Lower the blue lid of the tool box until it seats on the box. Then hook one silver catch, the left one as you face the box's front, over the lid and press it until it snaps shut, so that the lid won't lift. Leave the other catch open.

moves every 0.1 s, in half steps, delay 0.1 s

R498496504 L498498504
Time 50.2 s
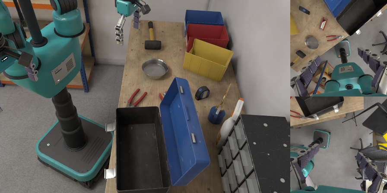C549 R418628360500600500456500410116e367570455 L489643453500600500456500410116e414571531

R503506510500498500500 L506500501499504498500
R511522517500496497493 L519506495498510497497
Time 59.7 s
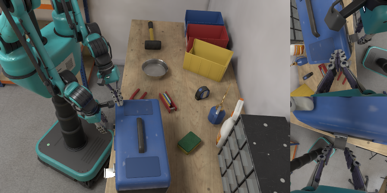C549 R463729406522596518508516402041e407591429 L480707422532589468405531492000e424582505

R523454507
R529458508
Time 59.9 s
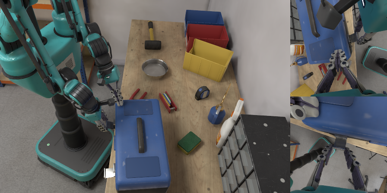C549 R464726407522596518509516402041e405589431 L480707422532589468405531492000e424582505

R532466508 L504516502
R532472508
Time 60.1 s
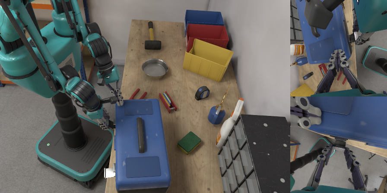C549 R466724407521596518508516402041e405588432 L480707422532589468405531492000e424582505

R523480507502496496507
R515486506503496498516
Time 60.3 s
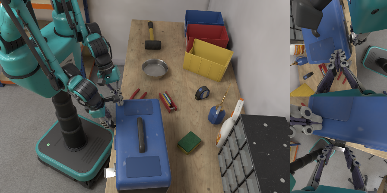C549 R468722407521596518508516402041e405588433 L480707422532589468405531492000e424582505

R507492505503496498500
hold
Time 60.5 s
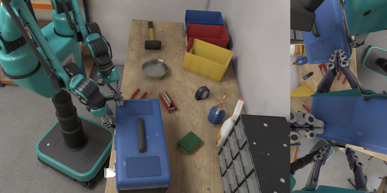C549 R469721408522596518510517402057e405587433 L480707422532589468405531492000e424582505

hold
R501498502 L503514500
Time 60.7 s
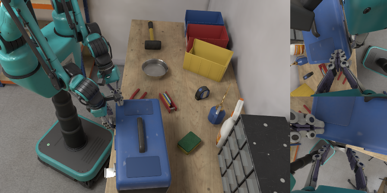C549 R469721408522596519510517402057e405587433 L480707422532589468405531492000e424582505

L503502500
L507486499
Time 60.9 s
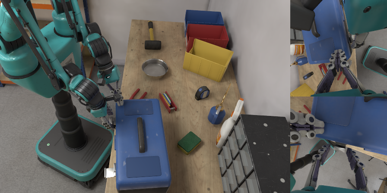C549 R469721408522596519510517402057e405587433 L480707422532589468405531492000e424582505

R493498501497500502500 L518470496497500505500
R482498499492500506500 L531456491493500508500
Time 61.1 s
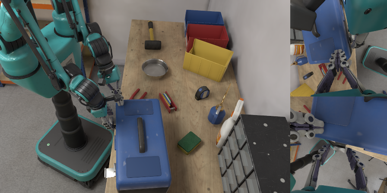C549 R469721407522596519510517402057e404587433 L481706422531590469405530492000e424582506

R466500499486498511500 L554452485487502513500
R457502501481498515480 L579454481482502517500
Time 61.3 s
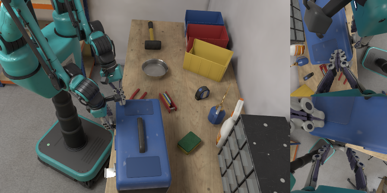C549 R467722407520597516510515402057e404586434 L484702420528590466404527491000e425581508

R457510501478498517500 L607466477482502519500
R462518500478498517473 L624476473482502519500
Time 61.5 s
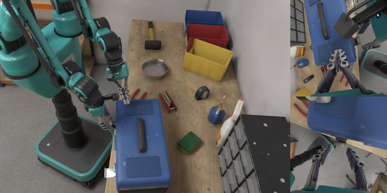C549 R463722407515598511510509401051e404586436 L492699418523589462403521490000e428582508

R470522501480498516500 L635490477485502517500
R476520501484500512470 L639498479486500514500
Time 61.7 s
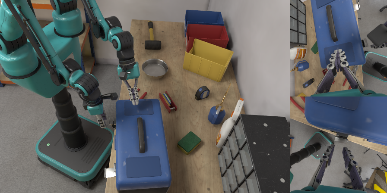C549 R461724407511599505510504401030e405586436 L502698416518589458402516490000e434585507

R484512502489500509500 L638504484487500510500
L632510487489500509500
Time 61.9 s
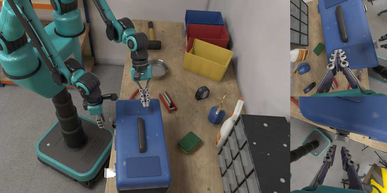C549 R460726407508600502510501401007e405586437 L511698414516588456401512490000e437587506

R504492505 L619520489491500507500
R517484505 L601534492492500506500
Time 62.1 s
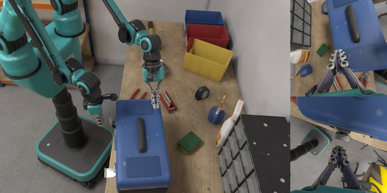C549 R459726407507600501510500401000e406586437 L522699413513588453401509490000e444592505

R528478506 L570554495
R533474507 L543570499
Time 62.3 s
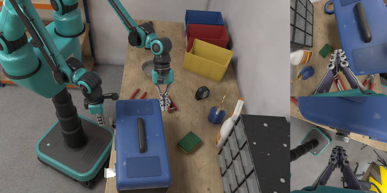C549 R461725407507600501510500401000e406586438 L530702412511587452401507490000e450598503

R533474507 L516578500
R531474506 L501576502
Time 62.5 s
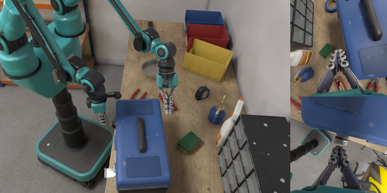C549 R464723407507600501510500401000e406586439 L533708412511587451401507490000e454602501

L487564500
R512488503 L480548501
